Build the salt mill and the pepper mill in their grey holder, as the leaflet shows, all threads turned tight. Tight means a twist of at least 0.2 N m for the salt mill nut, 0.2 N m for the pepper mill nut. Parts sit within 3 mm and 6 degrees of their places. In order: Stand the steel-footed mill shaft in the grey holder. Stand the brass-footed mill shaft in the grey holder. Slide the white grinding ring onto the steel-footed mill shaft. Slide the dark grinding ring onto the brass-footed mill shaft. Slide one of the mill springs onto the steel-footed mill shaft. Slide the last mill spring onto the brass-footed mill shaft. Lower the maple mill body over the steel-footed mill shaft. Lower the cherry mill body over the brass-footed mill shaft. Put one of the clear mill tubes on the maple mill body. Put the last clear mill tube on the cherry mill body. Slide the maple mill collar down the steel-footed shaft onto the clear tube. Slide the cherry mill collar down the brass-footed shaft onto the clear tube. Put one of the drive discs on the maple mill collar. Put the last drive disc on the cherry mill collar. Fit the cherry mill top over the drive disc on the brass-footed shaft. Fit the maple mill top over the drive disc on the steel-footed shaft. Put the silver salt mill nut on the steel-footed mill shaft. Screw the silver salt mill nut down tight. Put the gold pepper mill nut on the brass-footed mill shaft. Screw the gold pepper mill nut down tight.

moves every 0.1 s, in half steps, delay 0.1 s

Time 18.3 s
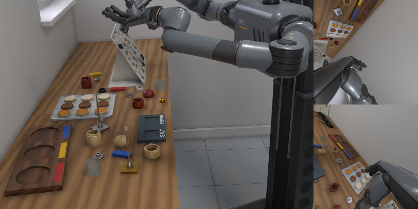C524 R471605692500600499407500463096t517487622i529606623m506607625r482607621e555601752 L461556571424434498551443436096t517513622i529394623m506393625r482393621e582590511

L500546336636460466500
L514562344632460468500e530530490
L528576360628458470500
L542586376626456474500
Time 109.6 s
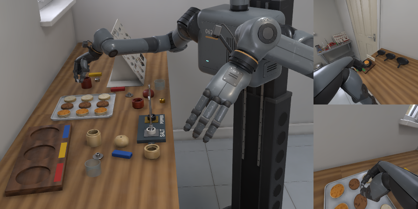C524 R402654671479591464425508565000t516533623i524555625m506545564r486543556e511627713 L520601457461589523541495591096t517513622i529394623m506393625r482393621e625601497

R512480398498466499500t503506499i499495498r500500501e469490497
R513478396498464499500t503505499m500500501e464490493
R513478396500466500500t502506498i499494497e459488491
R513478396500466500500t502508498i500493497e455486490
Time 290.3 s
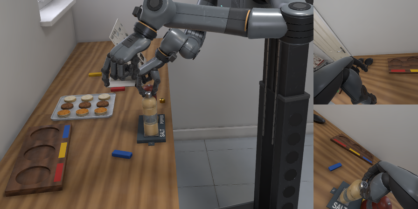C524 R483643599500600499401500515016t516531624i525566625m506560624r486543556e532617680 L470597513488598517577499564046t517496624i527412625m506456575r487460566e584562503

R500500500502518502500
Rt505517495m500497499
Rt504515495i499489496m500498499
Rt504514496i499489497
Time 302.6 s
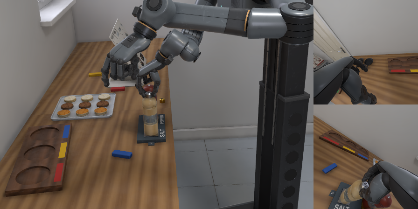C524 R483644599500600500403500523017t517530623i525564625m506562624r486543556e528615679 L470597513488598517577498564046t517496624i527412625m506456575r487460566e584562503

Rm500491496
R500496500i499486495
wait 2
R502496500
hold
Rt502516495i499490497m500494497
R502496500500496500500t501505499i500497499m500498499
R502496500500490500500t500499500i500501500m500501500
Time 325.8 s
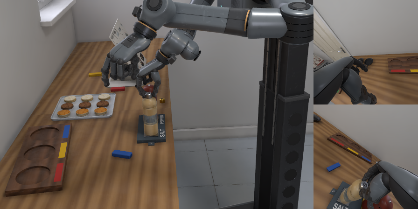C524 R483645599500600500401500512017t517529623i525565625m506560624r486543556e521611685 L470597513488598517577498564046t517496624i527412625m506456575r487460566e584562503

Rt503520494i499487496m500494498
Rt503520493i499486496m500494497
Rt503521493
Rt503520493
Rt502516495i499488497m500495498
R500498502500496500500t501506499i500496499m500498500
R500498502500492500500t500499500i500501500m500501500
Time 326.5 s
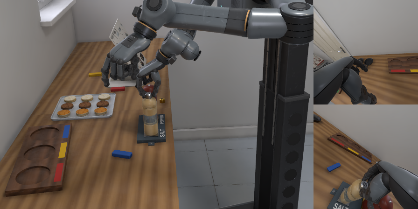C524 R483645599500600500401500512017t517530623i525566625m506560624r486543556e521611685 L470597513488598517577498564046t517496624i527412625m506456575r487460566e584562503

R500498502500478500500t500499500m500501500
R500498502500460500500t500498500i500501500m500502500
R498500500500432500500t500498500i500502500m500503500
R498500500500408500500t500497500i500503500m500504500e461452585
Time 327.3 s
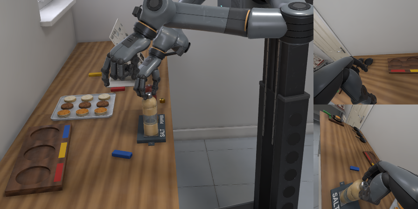C524 R483645599500600501437501422027t517525623i526571625m506567624r486543556e507593709 L470597513488598517577499564046t517496624i527412625m506456575r487460566e584562503

R498498498498398498500r500498506
R498500500500404498500i500499500r500498506
R496500502500410498500m500501500r500499505
R496498500500412498500r500500504
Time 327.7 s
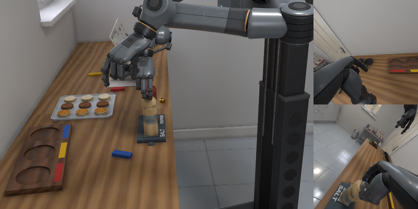C524 R483645599499600501505501400027t517525623i526569625m506568624r487540563e494573707 L470597513488598517577499564046t517496624i527412625m506456575r487460566e584562503

R498498498500412498500
R502498498500404498500
R504496498500396498500
R502496498500392498500
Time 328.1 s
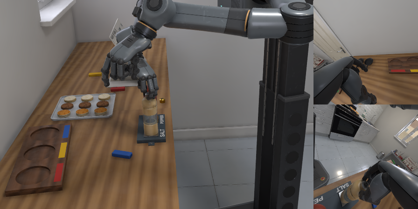C524 R482645600499600500567501426028t517525623i526569625m506569624r487540566e489570693 L470597513488598517577499564046t517496624i527412625m506456575r487460566e584562503

R502498498502392498500
R502498498502390498500
R502498498502394500500e503490395
R502500500502406500500
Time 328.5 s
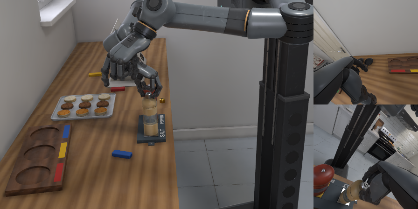C524 R482644599500600499600500496028t517525623i526569625m506569624r487540566e488570672 L469597513488598517577498564046t517496624i527412625m506456575r487460566e584562503

R502498500502424500500
R502500502502446500500
R500500502502466502500
R500500502502484502500
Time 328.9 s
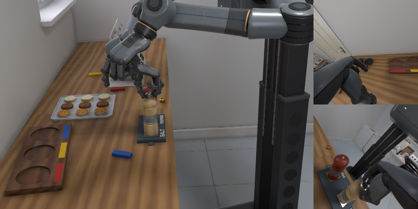C524 R482644599500600499589500545028t517525623i526569625m506569624r487540566e490569662 L470597513488598517577498564046t517496624i527412625m506456575r487460566e584562503

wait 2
R500500500500500500500
hold
Rt500504500i500495500m500496500
R498500500500502500500
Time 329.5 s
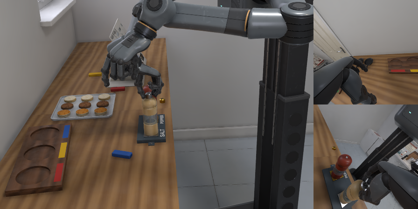C524 R482644599500600500587500549027t517525623i526569625m506569624r487540566e490569661 L470597513488598517577498564046t517496624i527412625m506456575r487460566e584562503

R498500500500506500500t500504500i500495500m500496500
R500500500500508500500t500498500i500499500m500496500
R500500500500518500500m500496500
R500500500500532500500t501506499i500495499m500499500e494498521
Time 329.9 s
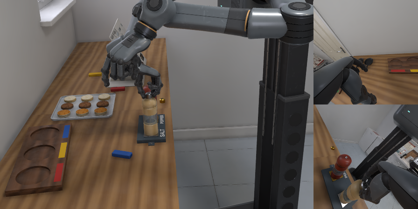C524 R482644599500600500590500544022t517527624i525566625m506563624r487540566e490570662 L470597513488598517577498564046t517496624i527412625m506456575r487460566e584562503

R498500500500556500500t502520495i499489497m500493497r500500498
R498500502500584500500t503527491i499486495m500490495r500500497
R500500504500600500500t503526491i499485495m500489495e492508591
R500500504500604500500t504528489i499484494m500488494r500500497
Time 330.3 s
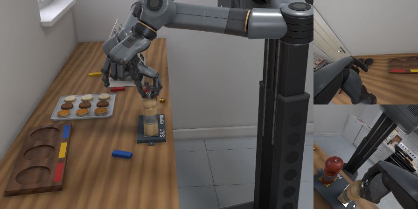C524 R482644599500600500600500496017t516530623i525564625m506562624r487540564e488571676 L470598513488598517577498564046t517496624i527412625m506456575r487460566e584562503

R500500502498606500500t505531487i499482493m500486493r500500497
R500500500498606500500t505532486i498481493e509494602
R500498500500598500500r500500497
R500500502500582500500
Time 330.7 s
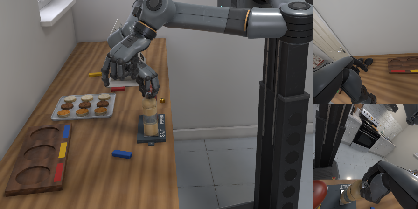C524 R482644599500600501568501427017t516530623i525564625m506562623r487540561e490570696 L470597513488598517577498564046t517496624i527412625m506456575r487460566e584562503

R500500500498570500500
R500500500498566502500t505527489i499484494m500488494r500501498
R502500500500564502500t504520493i499487496m500491496r500501498
R502500500500564500500t505519494i499488496m500492497
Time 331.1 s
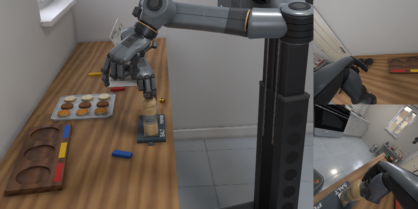C524 R482644599499600500522500402017t515530623i525564624m506563623r487541558e493570706 L470597513488598517577498564046t517496624i527412625m506456575r487460566e584562503

R500498500498564500500r500501499
R500498500498564500500t506522493i499488496m500491496
R500498500498564500500t506525491i499486495m500489495r500501499
R500498500500564502500t507529488i499484494m500487494
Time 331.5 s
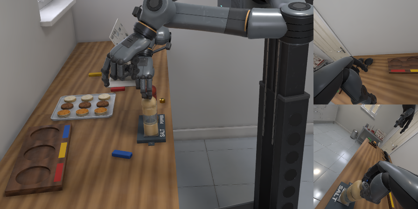C524 R483644599501600500476500403017t515530623i525564624m506563624r487542557e500581711 L470597513488598517577498564046t517496624i527412625m506456575r487460566e584562503

R498498500500566502500t508531487i499483494m500486494
R500498500500566500500t509532487
R500498500500564500500t510532486i499483494m500485493
R500498500500564502500t510531487
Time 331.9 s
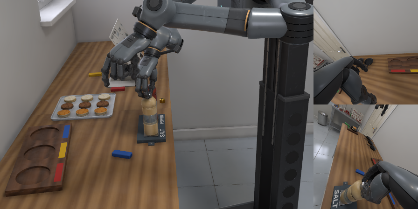C524 R483644599501600500434500425016t513530623i525563624m506563624r486543556e508594707 L470597513488598517577498564046t517496624i527412625m506456575r487460566e584562503

R502498502500554502500t511530488m500486494
R502498502500538500500
R500498500502526500500t511528489i499485495m500487495
R500500500500492500500m500488495
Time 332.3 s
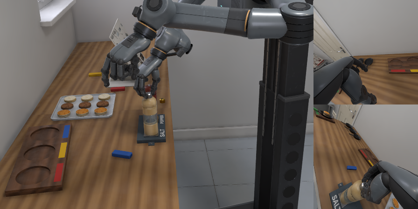C524 R483644599500600499413500451016t513530623i525563624m506562624r486543556e512601702 L470597513488598517577498564046t517496624i527412625m506456575r487460566e584562503

Rt512528489m500489495
hold
hold
hold
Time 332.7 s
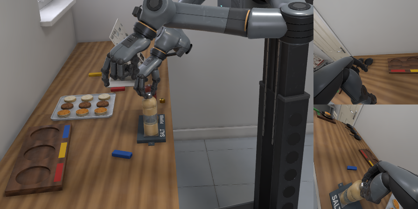C524 R483644599500600499416499446016t514530623i525564625m506562624r486543556e511599704 L470597513488598517577498564046t517496624i527412625m506456575r487460566e584562503

Rt507518495i499490497m500494497
Rt501503500i500498500m500499500
Rt500499500i500501500m500501500
Rt500499500i500502500m500502500
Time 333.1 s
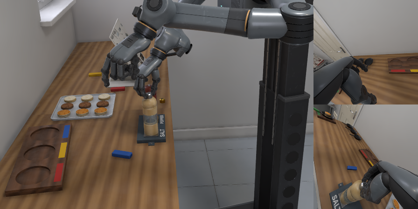C524 R483644599500600499416499446019t514528624i525564625m506562624r486543556e511599704 L470597513488598517577498564046t517496624i527412625m506456575r487460566e584562503

R502500502t501499500i500502500m500502500
Rt501498500i500502500m500502500
Rt501494499i501506499m500506500r500499503
Rt502495500i501506500m500506501r500499505
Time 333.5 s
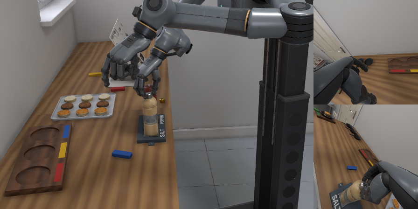C524 R483644599500600499415499447026t515525623i525568625m506566624r486542557e511600704 L470597513488598517577498564046t517496624i527412625m506456575r487460566e584562503

Ri500503500r500500506
Rr500499506
Rt501500500m500501500r500499505
Rr500499504
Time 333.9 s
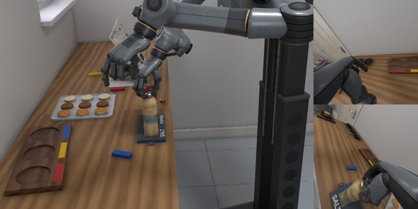C524 R483644599500600499415500447033t516522623i526571625m506570625r487541564e511600704 L470597513488598517577498564046t517496624i527412625m506456575r487460566e584562503

hold
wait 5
R498500502500496500500i500499500m500499500
R498500502500490500500t500505499i500497499m500497499r500500499
R500500500500476500500t500501500i500499500m500499500r500499500
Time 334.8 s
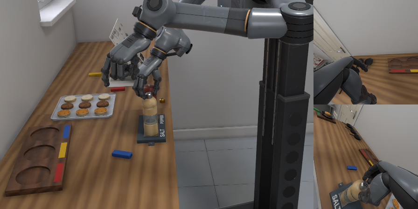C524 R483644600500600499417500445032t517522623i526571625m506570625r487541567e511599704 L470597513488598517577498564046t517496624i527412625m506456575r487460566e584562503

R500500500500462502500t500504500i500498500m500498500
R498500500500448500500t500499501i500501501m500501501r500500501e475458527
R498500498500444500500m500501500
R498500498500456500500i500501500
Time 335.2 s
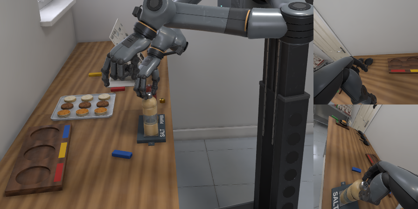C524 R483645600500600500437500422029t517525623i526570625m506569625r487540567e506591709 L470597513488598517577499564046t517496624i527412625m506456575r487460566e584562503

R500500500500470500500
hold
R500498500498496500500
hold
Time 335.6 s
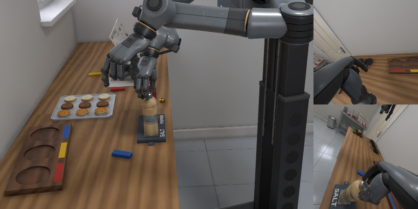C524 R482645599499600500453499412030t517524624i526570625m506570624r487540567e504588711 L470597513488598517577498564046t517496624i527412625m506456575r487460566e584562503

hold
Rt500504500i500497500m500497500
R502500500t500506500i499495500m500495500
Ri499495500m500495500
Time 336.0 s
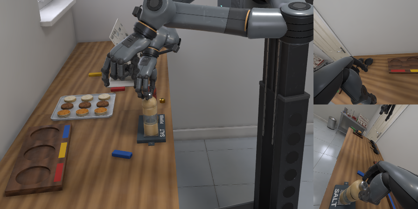C524 R482645599499600499453499412027t517525624i526569625m506569625r487540567e505588711 L470597513488598517577498564046t517496624i527412625m506456575r487460566e584562503

Rt500505500i499494500m500495500
Rt500500499i500499500m500495500
Rt501508498i500496499m500498499r500500499
Rt503521493i499489496m500493496r500500497
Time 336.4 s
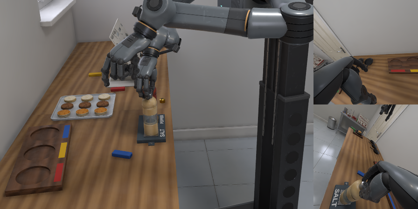C524 R483645599499600499453499412019t516528623i525565625m506563624r487540567e505588711 L470597513488598517577498564046t517496624i527412625m506456575r487460566e584562503

Rt504533487i499483494m500488494
Rt505534485i499482493m500486493r500500497
Rt505534485i498481493r500500497
R502498500r500500497
Rt505533486r500500497
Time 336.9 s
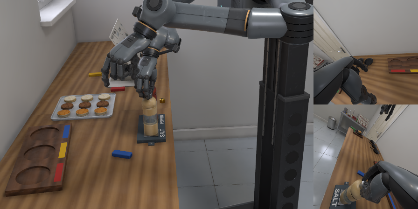C524 R483645599499600499453499412016t516531623i525565625m506562623r487540562e505588711 L470597513488598517577498564046t517496624i527412625m506456575r487460566e584562503

Rt505532486m500487494r500500497
Rt505530488i499482494m500488495
Rt505529488i499483494r500501497
Rt505527489m500489495
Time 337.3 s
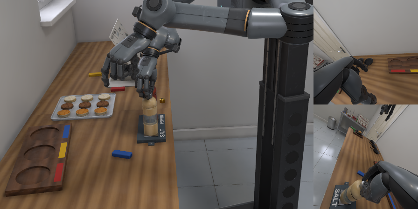C524 R483645599499600499453499412016t515531623i525565625m506562624r487541559e505588711 L470597513488598517577498564046t517496624i527412625m506456575r487460566e584562503

R500498500t505526490i499484495
Rm500490496r500501499
Rt505525491i499485495
R500498500500506500500r500501499
R500498500500516500500
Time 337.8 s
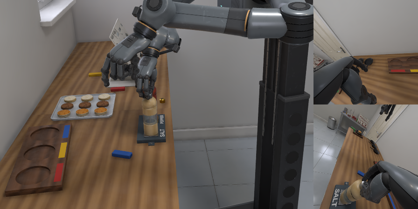C524 R483645600499600499453499412016t516531623i525565625m506562624r487542557e505589711 L470597513488598517577498564046t517496624i527412625m506456575r487460566e584562503

R502498500500524500500
R502498502500528500500e509518491
R500498500500528500500
R500498500500528500500t508524491
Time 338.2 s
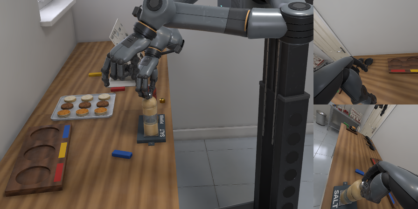C524 R483645600500600499438499422016t513531623i525565625m506563624r486543556e507593709 L470597513488598517577498564046t517496624i527412625m506456575r487460566e584562503

R500498502500522500500
Rt510524492i499487496
hold
Rt511524492m500490496
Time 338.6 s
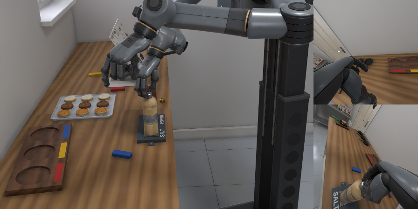C524 R483644600500600499429499429016t513531623i525565625m506562624r486543556e508595708 L470597513488598517577498564046t517496624i527412625m506456575r487460566e584562503

hold
R500498500500508500500
R500500500500518500500t510523492m500492496
R500500500500526500500
R502498500500528500500t510522493m500493497
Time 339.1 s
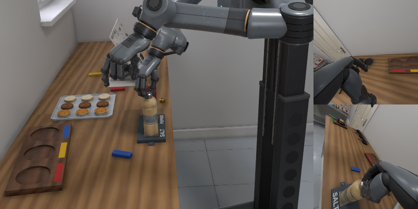C524 R483644600500600499422499437016t514531623i525565625m506561623r486543556e510597706 L470597513488598517577498564046t517496624i527412625m506456575r487460566e584562503

R502498500500528500500
R502500500500528500500t510522492
R502500500500522500500i499484495m500499500
R502500500500512500500t509519493i499485495
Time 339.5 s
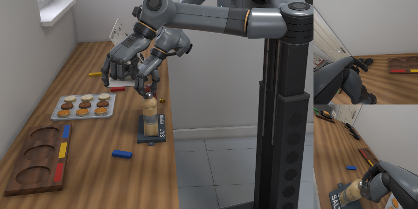C524 R483644600500600499413499451013t515532623i525566625m506557622r486543556e512601703 L469597513488598517577498564046t517496624i527412625m506456575r487460566e584562503

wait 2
Rt505509498i499491498
Rt500499500i500499500m500499500
Rt500499500i500501500m500501500
Rt500499500i500501500m500502500
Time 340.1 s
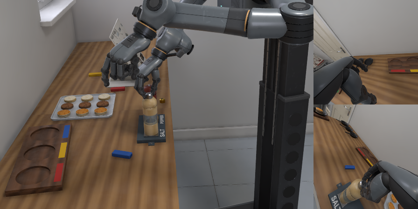C524 R483644600499600499411499454016t514531623i525568625m506558622r486543556e512601702 L470597513488598517577498564046t517496624i527412625m506456575r487460566e584562503

Rt501499500i500502500m500503500
Rt501498500i500502500m500504500
Rt501492500i501506499m500511501r500499504
Rt501493500i500504499m500513502r500499505
Ri500501500m500511502r500500506
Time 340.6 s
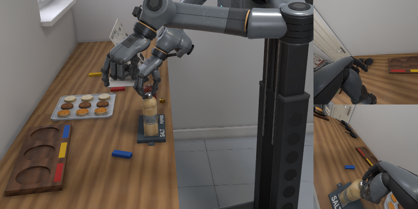C524 R483644600500600499411499454027t515526623i526573625m506566623r487542558e512601702 L470597513488598517577498564046t517496624i527412625m506456575r487460566e584562503

Rt501498500i500498500m500503501r500499506
Rm500499500
Ri500498500r500499503
Rr500499502
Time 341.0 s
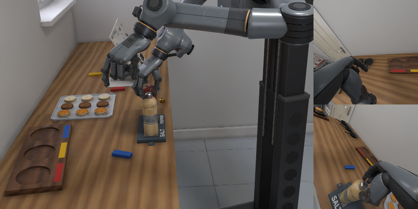C524 R483644600500600499411499454033t516523623i526572625m506572624r487541565e512601702 L470597513488598517577498564046t517496624i527412625m506456575r487460566e584562503

hold
Rr500500501
R498496502t500497501i500503500m500503501
R497490506
R490480519m500502500
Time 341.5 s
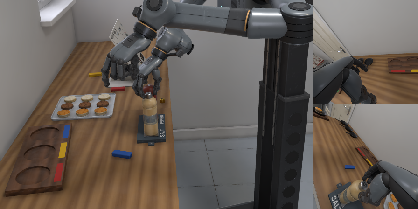C524 R483643600499600499411499454037t516520624i526573625m506574625r487540567e512601703 L470597513488598517577498564046t517496624i527412625m506456575r487460566e584562503

R482472538500502500500
R472472557500508500500e499474548
R464480576500516500500
R459490589500522498500
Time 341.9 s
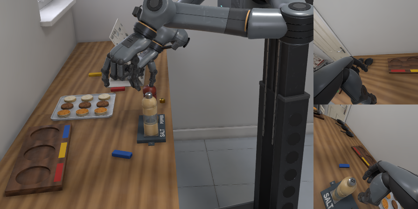C524 R477638612499600499409499459038t516520624i526574625m506574625r487540567e513596712 L470597513488598517577498564046t517496624i527412625m506456575r487460566e584562503

R458498595502526500500
R472502596502530500500e528478559
R496504591500530500500e536480554
R523504584500530500500e546484555
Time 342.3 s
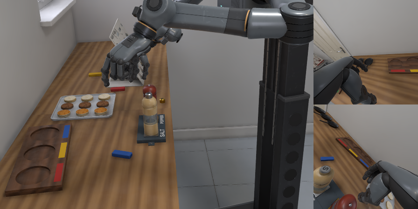C524 R471638632500600499402500479038t516520624i526574625m506574625r487540567e520592726 L469597513488598517577498564046t517496624i527412625m506456575r487460566e584562503

R553502581502530500500e554486553
R569502581502532500500e560486552
R573504579502530500500e562482550
R566514575502530500500e561478546
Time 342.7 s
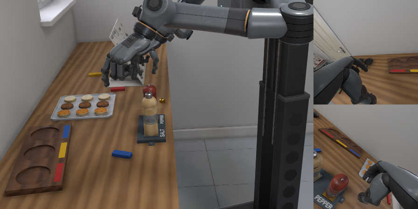C524 R484639649500600499400500502038t516520624i526574625m506574625r487540567e533588737 L470597513488598517577498564046t517496624i527412625m506456575r487460566e584562503

R554532573502530500500
R539554568502530500500
R527572565500530500500
R517580567500530500500
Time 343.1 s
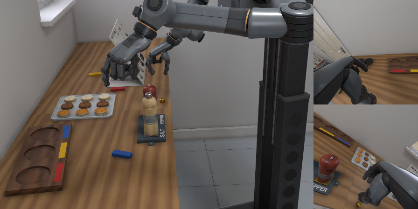C524 R494649664500600499403500524038t516520624i526574625m506574625r487540567e545585744 L470597513488598517577498564046t517496624i527412625m506456575r487460566e584562503

R515584567502530500500e531502507
R517582563502530500500e526508501
R517582561500528500500e526510499
R513570551500524500500
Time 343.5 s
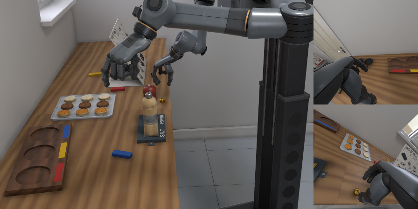C524 R497667678500600500411500545038t516520624i526574625m506574625r487540567e551586745 L470597513488598517577498564046t517496624i527412625m506456575r487460566e584562503

R510552533500516500500
R506534517500508500500
R503518508
R500508502
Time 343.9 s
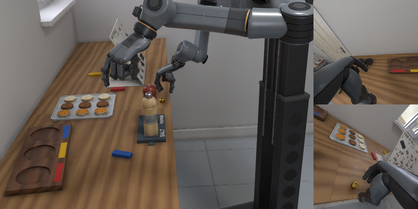C524 R498676684500600500415500552038t516520624i526574625m506574625r487540567e554588744 L470597513488598517577499564046t517496624i527412625m506456575r487460566e584562503

hold
hold
hold
R496508496
R489516491
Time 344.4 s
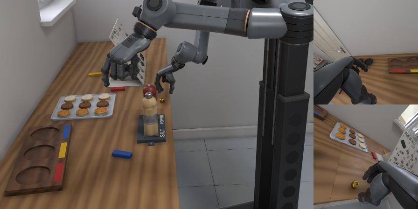C524 R498676683500600500415500552038t516520624i526574625m506574625r487540567e554589743 L470597513488598517577498564046t517496624i527412625m506456575r487460566e584562503

R483524488
R480530486
R487532489
R493528495
